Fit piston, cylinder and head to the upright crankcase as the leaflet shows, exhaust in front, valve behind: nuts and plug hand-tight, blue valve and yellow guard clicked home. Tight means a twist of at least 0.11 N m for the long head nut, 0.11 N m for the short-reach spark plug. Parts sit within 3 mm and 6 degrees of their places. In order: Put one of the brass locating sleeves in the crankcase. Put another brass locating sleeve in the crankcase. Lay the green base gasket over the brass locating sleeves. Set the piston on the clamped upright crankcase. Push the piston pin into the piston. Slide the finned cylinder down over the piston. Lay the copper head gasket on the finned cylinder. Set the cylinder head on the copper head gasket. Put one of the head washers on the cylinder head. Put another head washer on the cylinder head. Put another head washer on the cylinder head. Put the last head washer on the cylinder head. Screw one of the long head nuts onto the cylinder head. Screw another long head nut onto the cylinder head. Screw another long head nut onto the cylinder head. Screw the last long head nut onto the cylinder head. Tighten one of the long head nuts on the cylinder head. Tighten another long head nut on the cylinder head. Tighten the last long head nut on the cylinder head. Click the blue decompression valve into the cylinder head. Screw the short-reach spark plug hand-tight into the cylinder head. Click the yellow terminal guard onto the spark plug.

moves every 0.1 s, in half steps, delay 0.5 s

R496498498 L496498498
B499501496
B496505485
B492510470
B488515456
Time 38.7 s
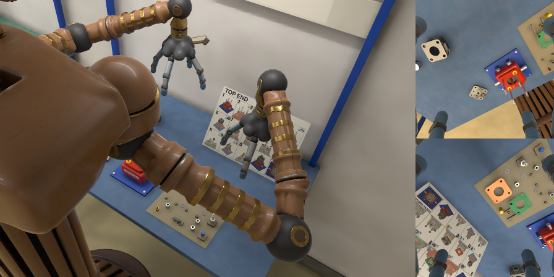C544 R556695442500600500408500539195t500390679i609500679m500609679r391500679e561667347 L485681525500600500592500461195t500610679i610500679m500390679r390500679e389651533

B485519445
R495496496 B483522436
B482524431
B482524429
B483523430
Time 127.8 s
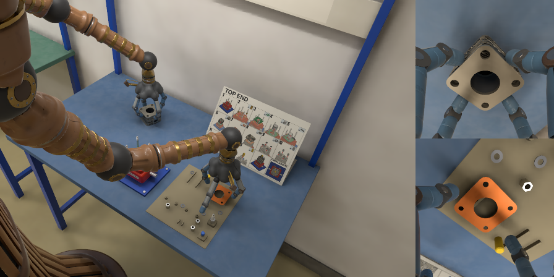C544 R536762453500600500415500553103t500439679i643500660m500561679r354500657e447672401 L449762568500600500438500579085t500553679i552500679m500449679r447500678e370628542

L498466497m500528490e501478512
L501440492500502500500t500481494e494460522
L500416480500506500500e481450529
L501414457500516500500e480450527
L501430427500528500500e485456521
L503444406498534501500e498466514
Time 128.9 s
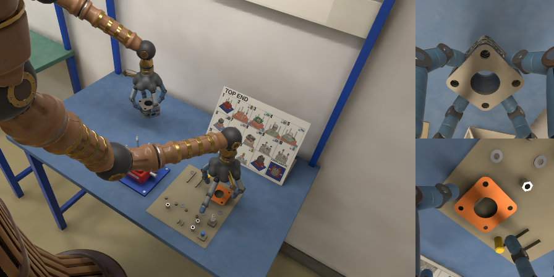C544 R536762454500600500415500553103t500439679i643500660m500561679r354500657e447672401 L450742556500600501451500587080t500551678i550500678m499452678r451500678e363614550

L504450403498536501500e531472502
L503450402498536501500e537474500
L501450403498536501500e539474499
L501450403498538501500e542476497
L502450404498536501500e545478494
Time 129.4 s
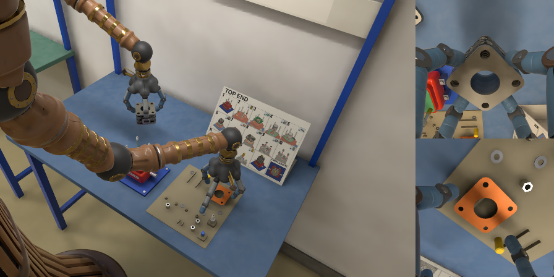C544 R536762453500600500415500553103t500439679i643500660m500561679r354500657e447672401 L450729531500600501484499599080t500551678i550500678m499452678r451500678e363604553

L503452402498536501500e553478491
L501452403500536500500e556478489
L501452403498536501500e561476485
L500470416498532501500
L501502437498524501500
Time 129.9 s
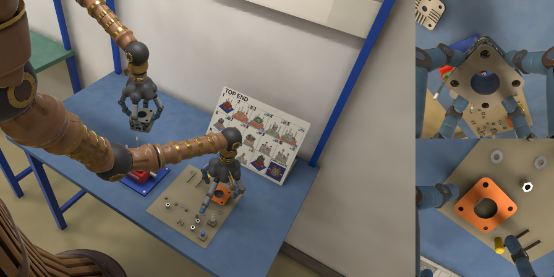C544 R536762453500600500415500553103t500439679i643500660m500561679r354500657e447672401 L450716505500600500519500598080t500551678i550500678m500452678r451500678e372596553

L499528458498514501500
L499536481
L499528496
L499512498
hold
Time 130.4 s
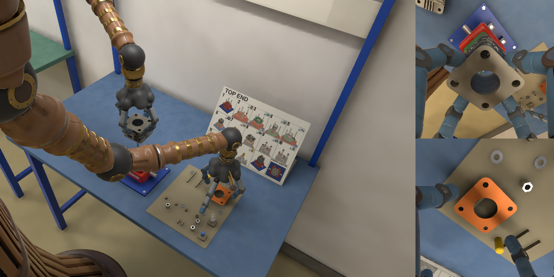C544 R536762453500600500415500552103t500439679i643500660m500561679r354500657e447672401 L451707481500600500549500587080t500551678i550500678m500452678r451500678e387591550

hold
hold
L498496497502502499500
L496498498
L496500498
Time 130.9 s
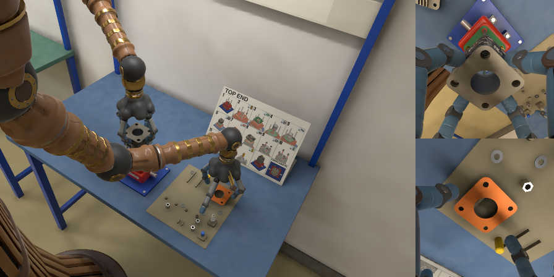C544 R536762453500600500415500552103t500439679i643500660m500561679r354500657e447672401 L451714477499600500552501585080t500551678i550500678m500452678r451500678e391597547

L498502497
L498504497
L498506497
L498510497
L499514496
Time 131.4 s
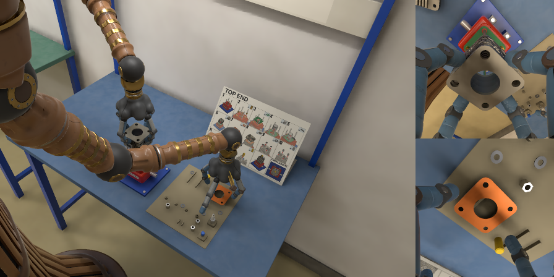C544 R536762453500600500415500553103t500439679i643500660m500561679r354500657e447672401 L451714477500600500553500585080t500551678i550500678m500452678r451500678e391597547

L500518497i472501490r527499491
L499518498
L499518498
L499516496
L499512496
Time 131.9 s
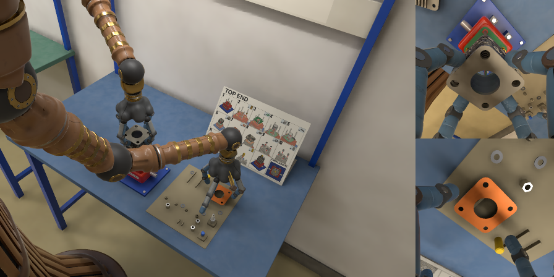C544 R536762453500600500415500553103t500439679i643500660m500561679r354500657e447672401 L450718477500600500553500585080t500551678i550500678m500452678r451500678e391598547

L499506498
hold
hold
hold
hold
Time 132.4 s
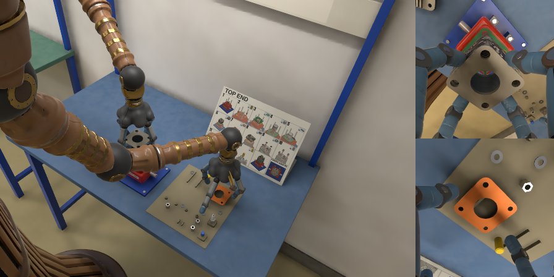C544 R536762453500600500415500553103t500439679i643500660m500561679r354500657e447672401 L450723477500600500553500585080t500551678i550501678m500452678r451500678e391603546

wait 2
L499498498
L498502497m499528489r527499490
L499502496
L499504496
L499506498
L499506498
L499506498
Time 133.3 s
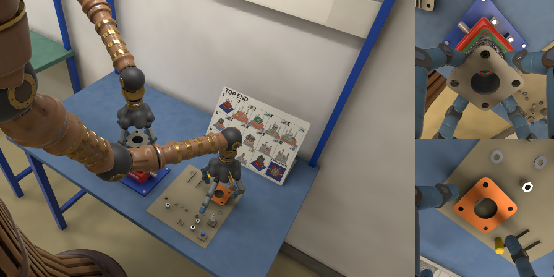C544 R536762453500600500415500553103t500439679i643500660m500561679r354500657e447672401 L450725477500600500553500585080t500551678i550501678m500452678r451500678e391603545

L498506497
L498506497
L499506498
L499506498
L499506496
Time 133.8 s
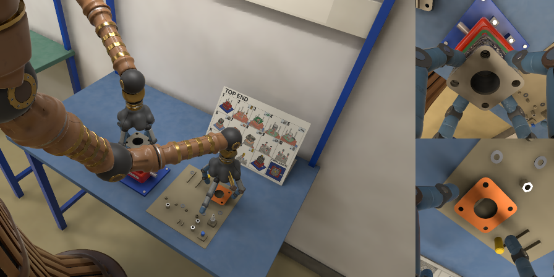C544 R536762453500600500415500553103t500439679i643500660m500561679r354500657e447672401 L451727477500600500553500585080t500551678i550501678m500452678r451500678e391605545

L499506496
L499506498
L499506498
L499506498e509498496
L499506498e509498496
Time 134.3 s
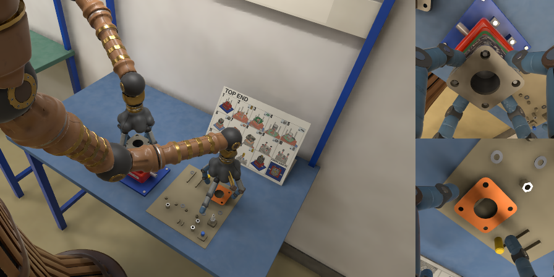C544 R536762453500600500415500553103t500439679i643500660m500561679r354500657e447672401 L450730477500600500553500585080t500551678i550501678m500452678r451500678e391607544

L499506498e504508495
L498506497e502508496
L498506497
L499506498
L499506498
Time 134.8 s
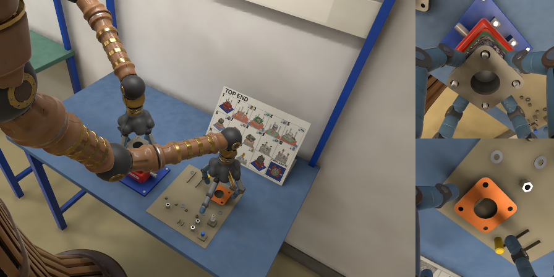C544 R536762453500600500415500552103t500439679i643500660m500561679r354500657e447672401 L450733477500600500553500585080t500551678i550501678m500452678r451500678e392608544

L500506497
L500506497
L498506497
L498504497
hold
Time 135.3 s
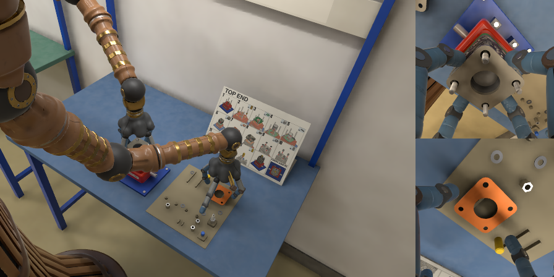C544 R536762453500600500415500553103t500439679i643500660m500561679r354500657e447672401 L450736477500600500553500585080t500551678i550501678m500452678r451500678e392610543

L500498497
L500500497t499486496i479500493m499521493r521500493
Lt500495499i492500498m500507498r507500498
L499496498t500501500i501500500m500499500r499500500
Lt500501500i501500500m500499500
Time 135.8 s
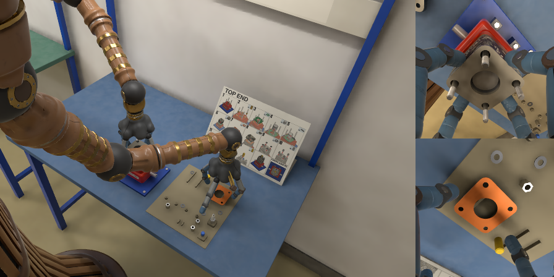C544 R536762453500600500415500553103t500439679i643500660m500561679r354500657e447672401 L450738477500600500553500585080t500551678i550501678m500452678r451500678e392611542

Lt500502500i502500500m500499500r499500500
Lt500502500i503500500m500497500r497500500
Lt500507500i507500500m500492500r492500500
Lt500507500i508500500m500490500r491500500
hold
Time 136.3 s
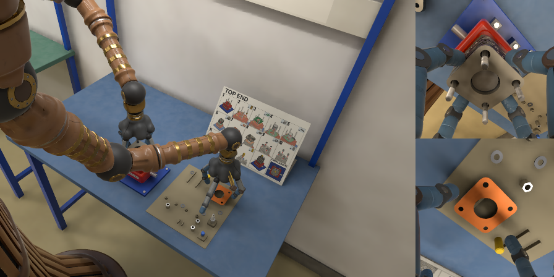C544 R536762453500600500415500553103t500439679i643500660m500561679r354500657e447672401 L451738477500600500553500585083t500553679i552500679m500450679r449500679e392612542

hold
hold
hold
hold
hold
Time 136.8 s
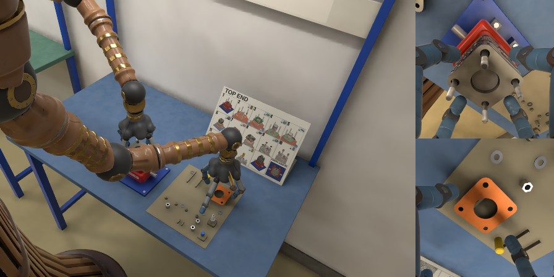C544 R536762453500600500415500553103t500439679i643500660m500561679r354500657e447672401 L451738477500600500553500585099t500560679i559500679m500441679r441500679e392612542

hold
L496500498
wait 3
L500474497
L500446500
L495430511500494500500
L489430525501488502500
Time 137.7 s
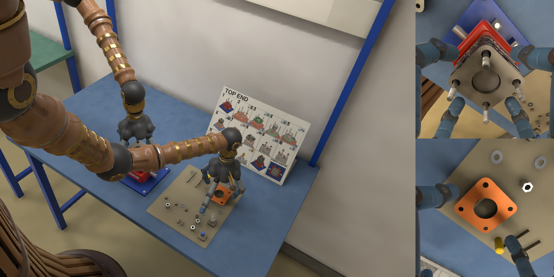C544 R536762453500600500415500553103t500439679i643500660m500561679r354500657e447672401 L450738477500600500553500585103t500561679i561500679m500439679r439500679e392612542

L480452554501476502500
L471480583500464500500
L468494595500460500500e418482530
L466496596500460500500e423482524
R499498498 L469496594500460500500
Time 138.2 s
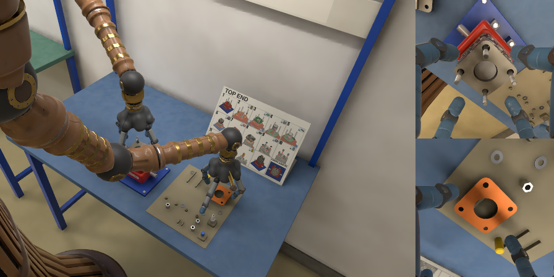C544 R536762453500600500415500553103t500439679i643500660m500561679r354500657e447672401 L450727479500600501550500586103t500561679i561500679m500439679r439500679e390606545

L471494593500460500500
L470494591500460500500
L468494592500460500500
L468494592501460502500e442490505
L468494592501460502500e448490503
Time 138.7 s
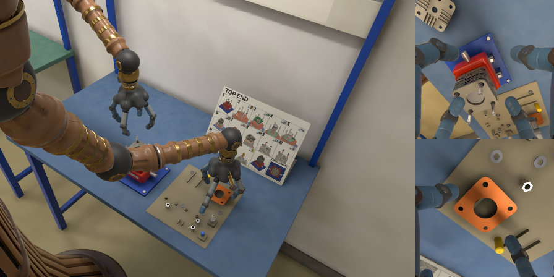C544 R536762453500600500415500553103t500439679i643500660m500561679r354500657e447672401 L443722500500600500523500597103t500561679i561500679m500439679r439500679e371599553

L471494593502460499500e451494501
L471494593502460499500e453494500
L469494590500460500500
L470496584500462500500
L480502561503472500500
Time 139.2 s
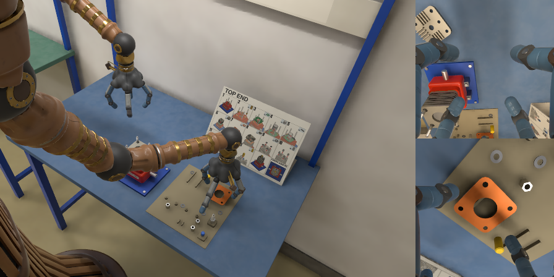C544 R536762453500600500415500553103t500439679i643500660m500561679r354500657e447672401 L434721529500600500480500598103t500561679i561500679m500439679r439500679e350596556

L489508535503484500500
L494508512
L498502501
hold
hold
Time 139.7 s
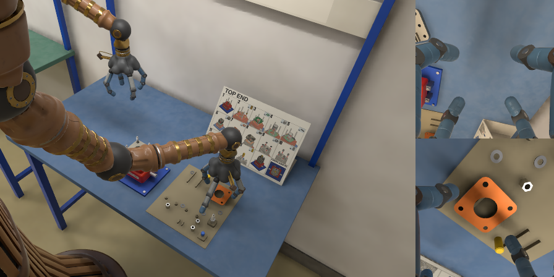C544 R536762453500600500415500553103t500439679i643500660m500561679r354500657e447672401 L426720554500600499446501584103t500561679i561500679m500439679r439500679e337595555

hold
hold
hold
R500496497
R503492500
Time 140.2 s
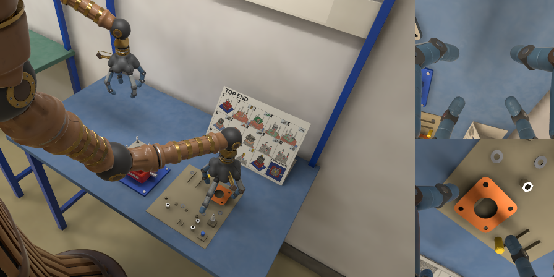C544 R536762453500600500415500553103t500439679i643500660m500561679r354500657e447672401 L425722558500600500442500581103t500561679i561500679m500439679r439500679e335597555

R505488504
R505484506502500499500
R507480510e512496503
R508478511502500499500e516496501
R510474510503500498500e516494501
R509470513e516494501
R511468515502500496500e520494500
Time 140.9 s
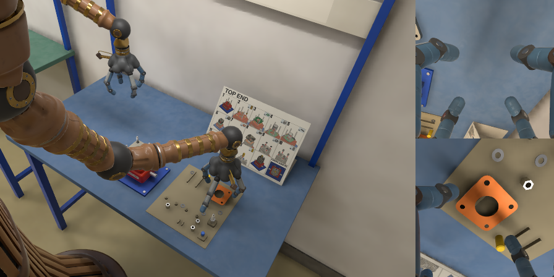C544 R537761454500600500415500553103t500439679i643500660m500561679r354500657e448672402 L425722558500600500442500582103t500561679i561500679m500439679r439500679e335597555

R509466519e520494500
R506464518502500499500e522494499
R504462519503500498500e520496498
R502462520e520494498
R498462521e523494498
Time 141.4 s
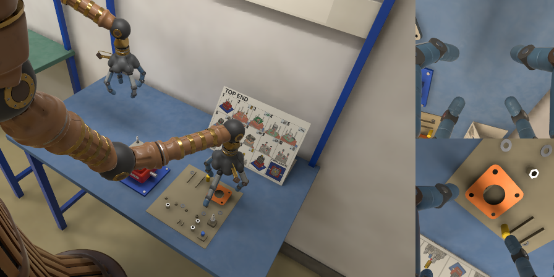C544 R539754458502600502415501552103t500439679i643500660m500561679r354500657e450671401 L425722558500600500442500582103t500561679i561500679m500439679r439500679e335597555

R497462520502498499500e522494496
R494462519e521494495
R490462517503498500500e522494494
R492460516e526494491
R493458515e529494492
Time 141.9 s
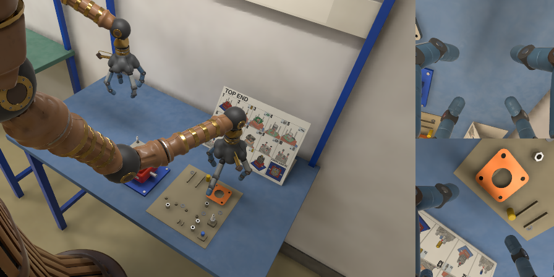C544 R541745464505600503415502552103t500439679i643500660m500561679r354500657e454671399 L425722558500600500442500582103t500561679i561500679m500439679r439500679e335597555

R497456510503500500500e530492490
R501452504e533492488
R506452501503500500500e537490486
R508454497504500502500e538490485
R509454491504502502500e538488485
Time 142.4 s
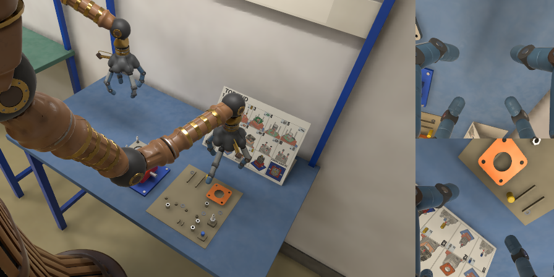C544 R539734470506600504414503551103t500439679i643500660m500561679r354500657e459671396 L425722558500600500442500582103t500561679i561500679m500439679r439500679e335597555

R508456487e537488483
R507458485e537488483
R504464482501500502500e536488481
R502468479e535488480
R501472477500502503500e535488480
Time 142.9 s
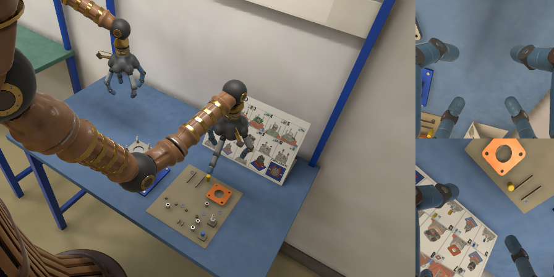C544 R540723473507600506414503551103t500439679i643500660m500561679r354500657e466670391 L425722558500600500442500582103t500561679i561500679m500439679r439500679e335597555

R498476477498502504500e533490481
R497478475498500504500e530490480
R494482472498498504500e528490480
R493486473498500504500e525490480
R491490474496500505500e523490481
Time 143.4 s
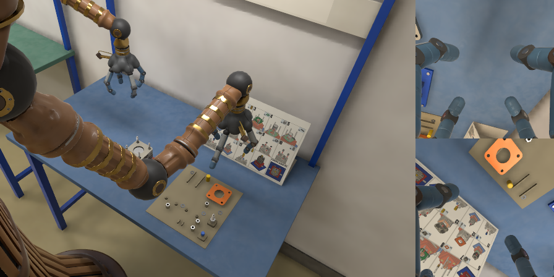C544 R541711469506600507415501552103t500439679i643500660m500561679r354500657e474669384 L425722558500600500442500582103t500561679i561500679m500439679r439500679e335597555

R491490474e523490484
R492492476497500502500e520492483
R492494476495498504500e519492486
R492496479e518492487
R493496480497500502500e515492489
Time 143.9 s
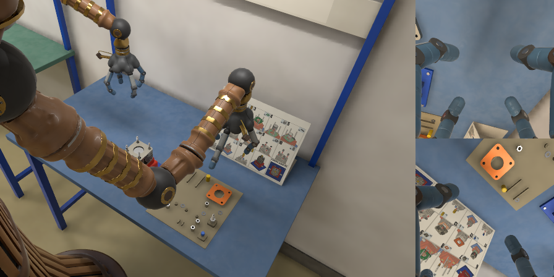C544 R540706463504600505415500553103t500439679i643500660m500561679r354500657e480667377 L425722558500600500442500582103t500561679i561500679m500439679r439500679e335597555

R493498483497500502500e512494493
R494498485e511494495
R495498489500500503500e508494497
R497498492e508494501
hold
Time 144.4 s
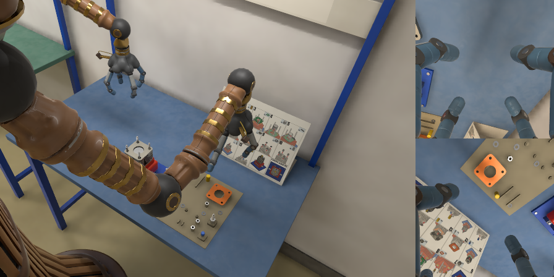C544 R538705457502600502415500552103t500439679i643500660m500561679r354500657e484667371 L425722558500600500442500582103t500561679i561500679m500439679r439500679e335597555

R499498496
hold
hold
R499522496
R499544496
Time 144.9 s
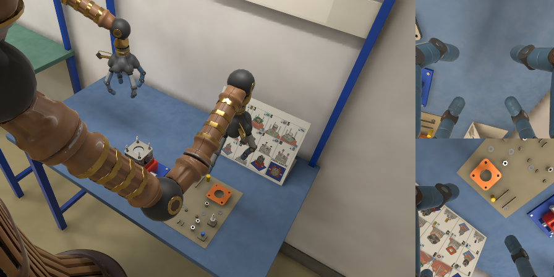C544 R536704454500600500415500552103t500439679i643500660m500561679r354500657e485666368 L425722558500600500442500582103t500561679i561500679m500439679r439500679e335597555

R499554496
R500558497
R500560497
R498560497
R498558497
R499558496
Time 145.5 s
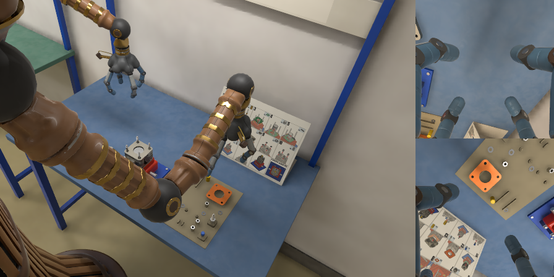C544 R536709454500600500415500552103t500439679i643500660m500561679r354500657e484667368 L425722558500600500442500582103t500561679i561500679m500439679r439500679e335597555

R499558496
R499560496
R500560497
R499558498
R498558497
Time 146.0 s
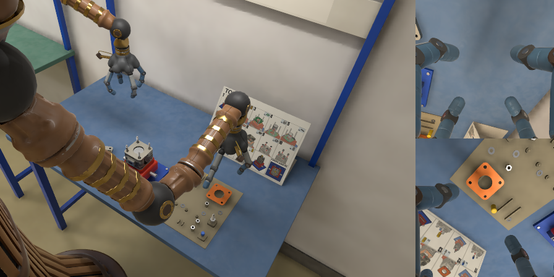C544 R536726454499600500415499552103t500439679i643500660m500561679r354500657e479670367 L425722558500600500442500582103t500561679i561500679m500439679r439500679e335597555

R499558496
R500558497
R500556497
R499550496
R499538496
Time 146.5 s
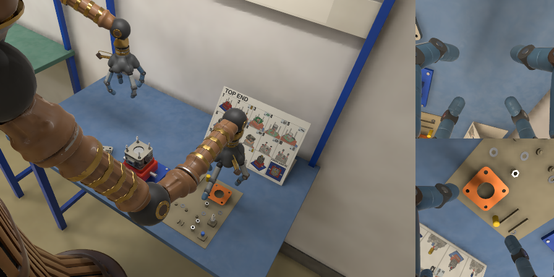C544 R536743454499600500415499552103t500439679i643500660m500561679r354500657e477671368 L425722558500600500442500582103t500561679i561500679m500439679r439500679e335597555

R500520497
hold
R498498497
R498498497
R498500497
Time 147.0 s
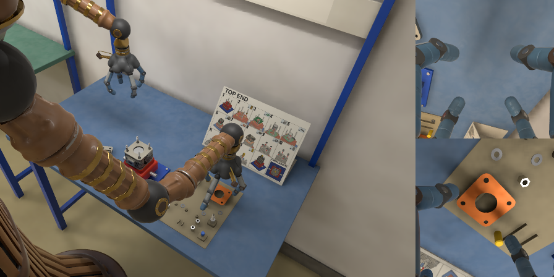C544 R536758454499600500415500552103t500439679i643500660m500561679r354500657e476672370 L425722558500600500442500582103t500561679i561500679m500439679r439500679e335597555

R496512498
R493526497
R495536496
R498536497
R499522496
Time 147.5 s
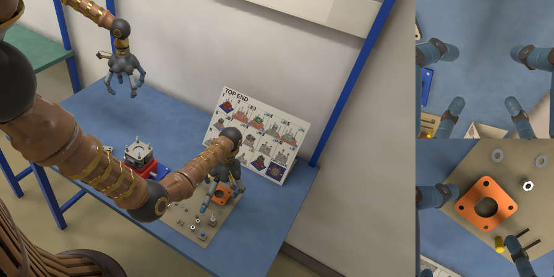C544 R536762454500600500415500552103t500439679i643500660m500561679r354500657e476672370 L425722558500600500442500582103t500561679i561500679m500439679r439500679e335597555

hold
hold
hold
hold
Rt500506500i503500497m500495500
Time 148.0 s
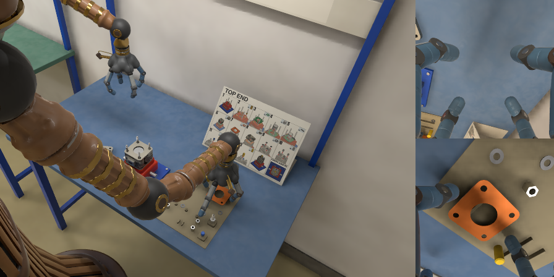C544 R535769454500600500415500552103t500439679i643500660m500561679r354500657e476671372 L425722558500600500442500582103t500561679i561500679m500439679r439500679e335597555

hold
Rt500506500m500495500
Rt500506500i503500497m500495500
Rt500506500m500495500
Rt500506500m500495500
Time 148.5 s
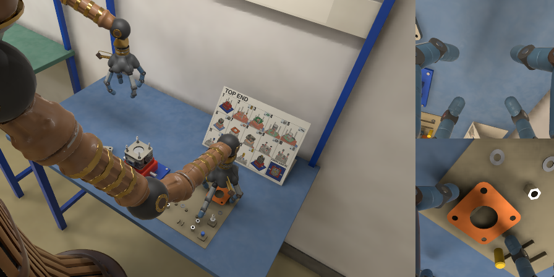C544 R535770454500600500415500552103t500439679i643500660m500561679r354500657e475671372 L425722558500600500442500582103t500561679i561500679m500439679r439500679e335597555

Rt500506500m500495500
Rt500501500m500495500
Rt500506498i503500497m500492498r502500502
Rt500511496i499500500m500484495r507500506
Rt500516494i495500504m500478492r507500506
